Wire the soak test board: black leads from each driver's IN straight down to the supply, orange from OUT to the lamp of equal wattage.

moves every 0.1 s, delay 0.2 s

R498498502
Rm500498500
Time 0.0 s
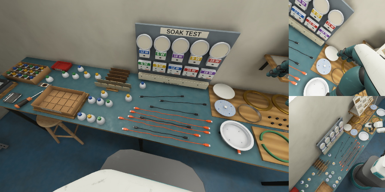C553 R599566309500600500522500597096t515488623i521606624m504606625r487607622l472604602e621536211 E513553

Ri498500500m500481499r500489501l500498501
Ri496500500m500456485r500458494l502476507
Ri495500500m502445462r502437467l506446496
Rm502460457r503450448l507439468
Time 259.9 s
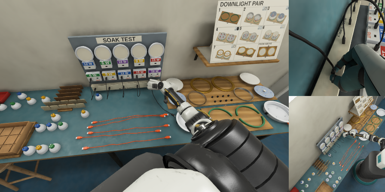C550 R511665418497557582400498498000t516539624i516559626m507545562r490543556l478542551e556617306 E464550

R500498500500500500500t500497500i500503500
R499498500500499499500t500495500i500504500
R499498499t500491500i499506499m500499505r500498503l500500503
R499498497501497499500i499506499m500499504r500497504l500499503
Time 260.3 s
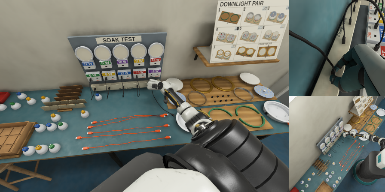C550 R511665418497557582400498498001t516537624i516562626m507545562r490543556l478542551e556617305 E464550

R499499496501496498500t500496500i499505499m499499508r500498507l501498506
R499500495501495498500i499500500m499500505l500499503
R498500495501495498500i500498500r500500504l500500503
R499499496m500500502l500500502
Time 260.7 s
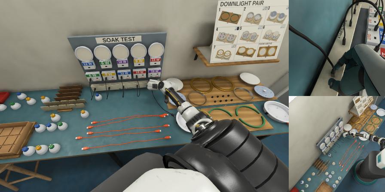C550 R511665417495556583400500494012t516529624i515567625m507544568r490540561l478540555e557616305 E464550

Rm500500502r500500502
Rm500500502
Rm500500502l501500501
Rt499503500i500496500m500500502r500500501l501499501
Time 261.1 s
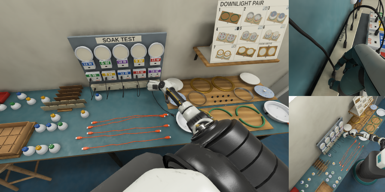C550 R510666416493556583401502490011t516529624i515566625m506544572r490540565l478540558e557616306 E464550

hold
Ri500496500
Rt500503500i500495500
hold
Rt500503501i500495500
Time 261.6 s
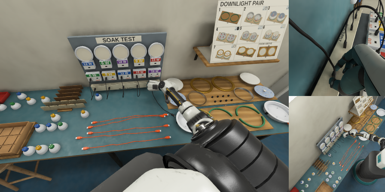C550 R511666416493556583401502490006t515531624i515563625m506543574r490540566l479539559e557616306 E464550

Rt500503501i501495500
Rt500504500i500499500
Rt501506498i501493498r500500499
Rt501513495i502486494m500500497r500500497l500500498
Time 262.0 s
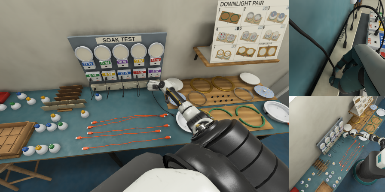C550 R510666416493556583401502490002t515534625i516558626m506543574r490540566l479539559e557616306 E464550

Rt502519492i504480491l501500497
Rm500500497r500500497
Rt502520493i503481492m500500497r500500497l501501497
Rm500500497r500500497
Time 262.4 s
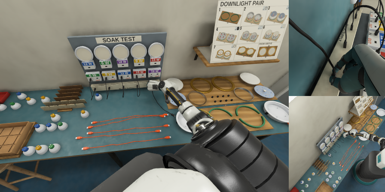C550 R511666416493556583401502490000t515535624i518556625m506544571r490540564l479539557e557616305 E464550

Ri499481492m500500497r500500497l500500498
Rt503523491i499477489m500500497r500501497l500500498
R498498498t506531485i503468483m500500497l500500498
R498497499t508532484i507468482m500500497r500501498l500501498
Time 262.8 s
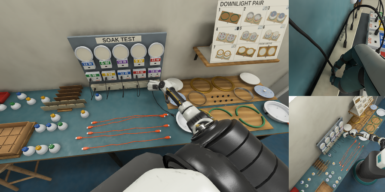C550 R511666416493556583401502490000t514536624i517557625m506544568r490540560l479539554e557616306 E464550

R499497501t508533484i506468482m500500497r500501498
R500497503m500501498l500501499
R500497504
R500497506m500501499r500501499l500501499
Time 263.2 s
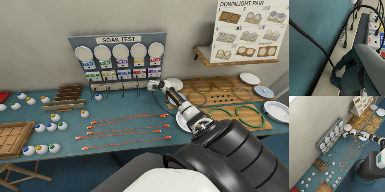C550 R510666417493556583401502490000t514536624i516556625m506544564r490541557l478540552e557616306 E464550

hold
hold
hold
R500498506
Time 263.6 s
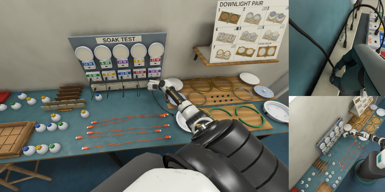C550 R511666418492556582401502489000t515536624i517556625m506545563r490542556l478541551e557615307 E464550

R499498507
R499497509
R499497510501500499500
Rt503532484i506467481r499501499
hold
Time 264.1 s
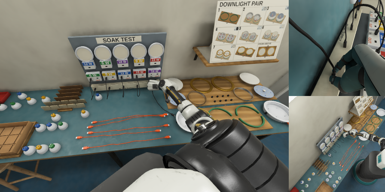C550 R510666418492556582401502489000t516536624i517556625m506545563r490542556l478542551e556615308 E464550

R499498508
hold
Rt502525489i504474487
R499498505t500509497i501491497
R499498503t500499500i500501500
R499498502500500500500t500497500i500503500
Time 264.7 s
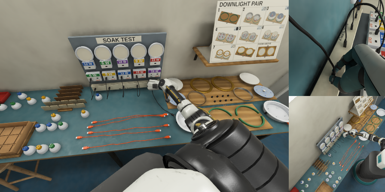C550 R510666419492556582401502489000t516536624i517556625m506545563r490543556l478542551e555615309 E464550

R499498500t500495500i500504500
R499497497t500491500i499509499m500498503r500498504l500499504
R500496495t499492500m500499504r500499504l500499503
R500495494t499496500i499505500m500499507r500498507l501498506
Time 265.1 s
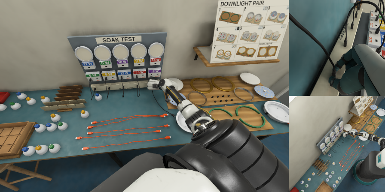C550 R510666418492556582401502489006t516532624i517561626m506545563r490543556l478542551e556615307 E464550

R500494492t499500500m500500506r500500504l501499503
R500491490i499500500m500500506r500500503l500500503
R501489487i499499500m500500504r500500502l500500502
R502486483499500499500r500500502
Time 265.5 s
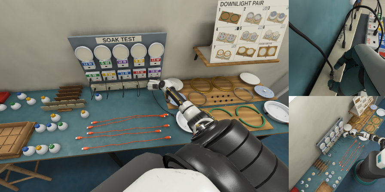C550 R511664416492556582401502489014t515526624i516567625m506543570r490541563l478539557e558615306 E464550

R503485479498502499500
R504482475497507499500m500500501r500500501l501500501
R506481473496512499500r500499501
R506483476496516498500
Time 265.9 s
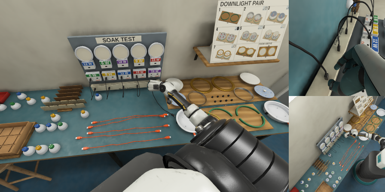C550 R512659408495558581400503491013t515527624i515567625m506543573r490541565l478539559e565615300 E464550

R506487480497518498500
R506490483498519499500
R507491486498519499500
R507492487499519498500
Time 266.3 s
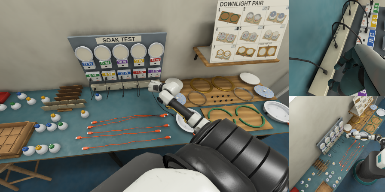C550 R516653399514562577401506514013t515527624i515567625m507543574r490540566l479539559e570617291 E464550

R507493487499519498500
R507493487500519499500
R508493487501519499500
R508494487501519499500
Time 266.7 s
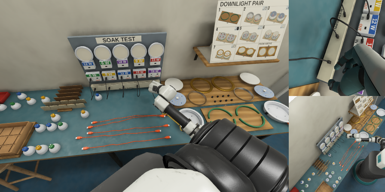C550 R520651393536564568409508540013t515527624i515567625m507543574r490540566l479539559e567622285 E464550

R508494487501519499500
R508494488501519499500
R508495488501519499500
R508496488501519499500
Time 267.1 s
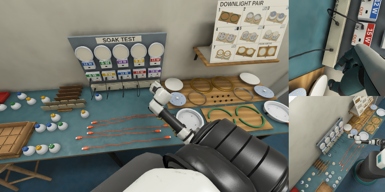C550 R524649387553562557423507564013t515527624i515567625m507543574r490540566l479539559e560626280 E464550

R508496487501519499500
R508495487501518499500
R508496487501518498500
R508496488501519498500
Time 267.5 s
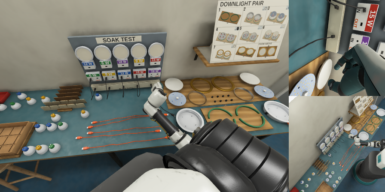C550 R529647381567561541444507582013t515527624i515567625m507543574r490540566l479539559e552630277 E464550

R508497488501519499500
R508497488501518499500
R509498488501518498500
R508499487501519498500
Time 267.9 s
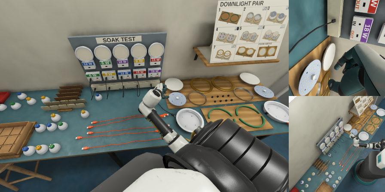C550 R533646376577560522468506595013t515527624i515567625m507543574r490540566l479539559e544632277 E464550

R508499487502519499500
R508500488502518499500
R508502488501518498500
R508504487501519498500
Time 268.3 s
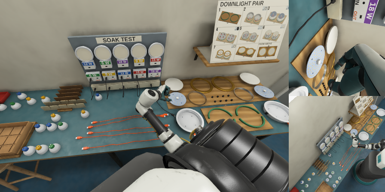C550 R537646370581558502495504600013t515527624i515567625m507543574r490540566l479539559e539632278 E464550

R508505487502519498500
R508509487502519498500
R507513488501518498500
R507519489501516499500
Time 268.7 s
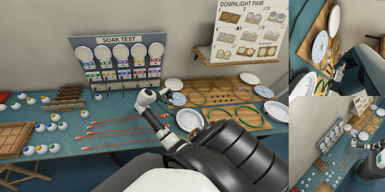C550 R541649364580557481523501597013t515527624i515567625m507543574r490540566l479539559e536632281 E464550

R506523490501513499500
R504523492500509499500
R501518495500505500500
R500509497
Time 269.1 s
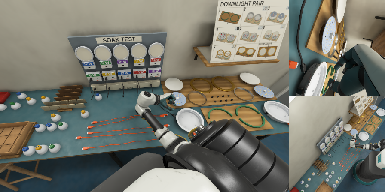C550 R544658359575555464543500590013t515527624i515567625m507543574r490540566l479539559e534631283 E464550

R500502499
hold
hold
hold
hold
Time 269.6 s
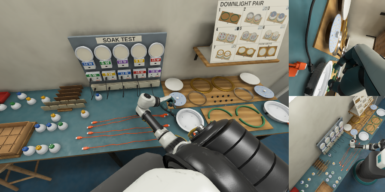C550 R544662358574556462546500589013t515527624i515567625m507543574r490540566l479539559e533631284 E464550

R500510499
R500521499
R501528499500501500500
R500528499
R500523499
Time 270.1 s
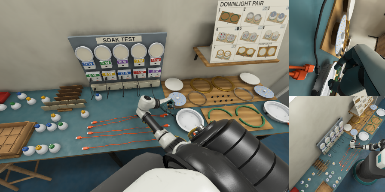C550 R545668358574555462546500589013t515527624i515567625m507543574r490540566l479539559e532632283 E464550

R500516499
R500507499
hold
Rt501500501
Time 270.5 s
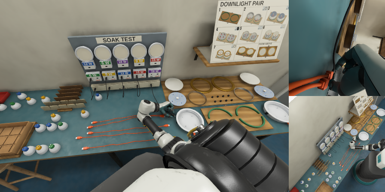C550 R545677358574555462546500589013t514527624i515567625m507543574r490540566l479539559e530631284 E464550

hold
Rt501504501i501495500
Rt501505500
Rt502506500i501494500
Rt501507500i501493500
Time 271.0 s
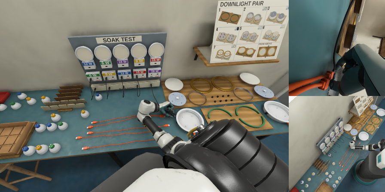C550 R545677358574556462546499589011t514528625i515566626m507543574r490540566l479539559e530631284 E464550

Ri501492500
Rt501506499i501491499
Rt501506500i502489499
Rt501506500i502489499
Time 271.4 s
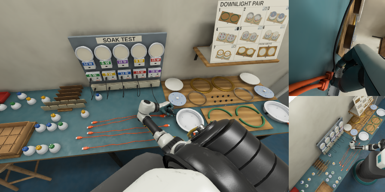C550 R545677358574556462546499589003t514535625i515563627m507543574r490540566l479539559e530631284 E464550

Rt501502499i502491498
Rt501509496i502486495m500500498r500500499l500500499
Rt502515493i503480492m500500497r500500497l500500497
Rt502518493i504478491m500500497l501500497
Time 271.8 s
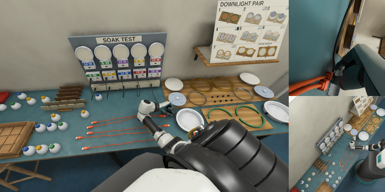C550 R545677358574555462546499589000t515537625i515560627m507543574r490540566l479539559e530631284 E464550

R498500499m500500497r500500497
R492495503m500500497r500500497l501501498
R486488509500499501500m500500497l500500498
R487476511500494501500t502515495i503482494m500500497r500500497l500500498
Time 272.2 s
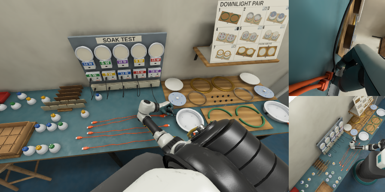C550 R545677358574555462546499589000t515538624i516559626m507543570r490540562l479539556e530631284 E464550

R492469510499489501500t502510497i502487496m500500497r500501497l500500498
R495470509499485501500t502508498i502489497m500500497l500501498
R494475510499482501500t502509497m500500497r500501498l500501498
R493479511499481501500m500501498r500501498
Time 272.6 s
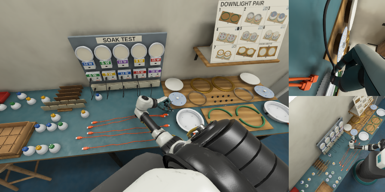C550 R541667363577556470536501593000t515537624i516558627m507544567r490541559l479540553e529631284 E464550

R492481511499481501500t501511497i501490497m500501498r500501499l500501499
R492483512499481501500
R492485512499481502500
R492487511499481502500
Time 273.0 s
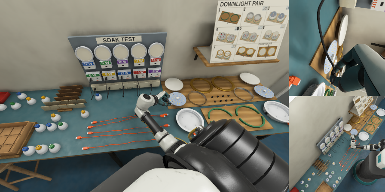C550 R538659369581557491509503600000t515536625i516558627m507545564r490542557l478541552e533632280 E464550

R491488511499481501500t502511496i502489496r500501500
R491488512499481501500
R491488512499482501500
R491489512499482501500
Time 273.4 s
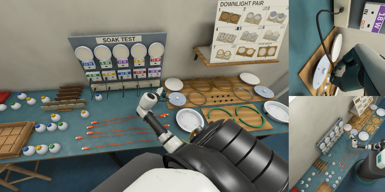C550 R534654375580559512482505598000t514536625i516558626m507545563r490542557l478542551e538632278 E464550

R491491512500481501500
R491491512500481502500t502510497i501490497
R490491512499481501500t502511497i501489497
R490491512500481501500t503513496i502487496r499500499
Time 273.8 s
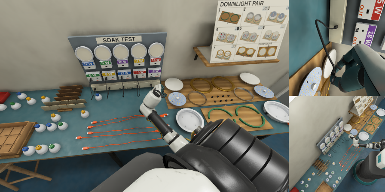C550 R530650381573560533456505589000t515536624i516558626m507545563r490543557l478542551e545632278 E464550

R490492512500481501500t503515495i503485495
R490493512500481501500t503516494i503484494r500501499
R490493513500482501500t502514495i502485495
R490493513500482501500t502516494i502484494
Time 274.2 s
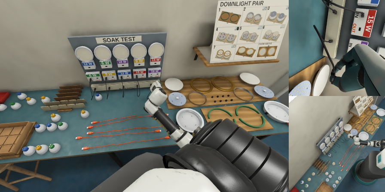C550 R526647387560562551433505574000t515537624i516558627m507545563r490542556l478542551e553629280 E464550

R491493512500481501500t503518494i503482494
R491494512500481501500t503516494i503484494
R490494513500481501500t503517494i502482494
R490494513500481501500t502515495i501483494l500500499
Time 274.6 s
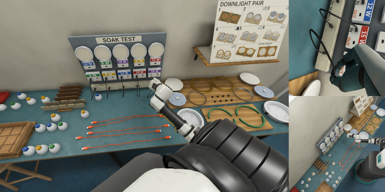C550 R521645394543562565415504552000t515537624i517558627m507545563r490543556l478542551e562625284 E464550

R491494513501481501500t503517494i502482493
R491495513501481501500t503519493i503480492
R492495513502481501500
R492494513502481502500t503518493
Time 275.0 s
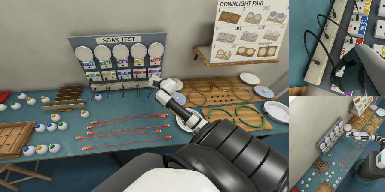C550 R517643400523562575404503527000t515537624i516558626m507545563r490543556l478542551e569618290 E464550

R493495514503482502500
R493494515503484502500
R494495514503487502500t503516494i503484494
R495495514503491502500t502511497i502489497m500501499
